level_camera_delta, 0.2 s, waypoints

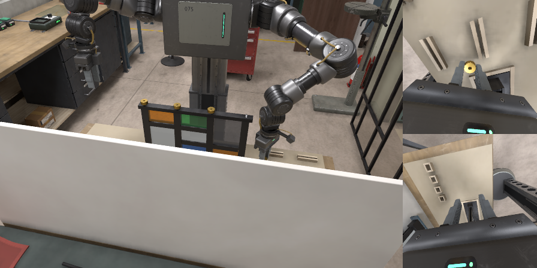R -399 538 1002, 0 100 0, 15 0 99, 41. L 263 809 881, 0 100 0, -66 0 -75, 25. Base. Camera 1722, 1 62 79, 100 -1 0

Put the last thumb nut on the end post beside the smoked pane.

R500500500 L500442500500500500475
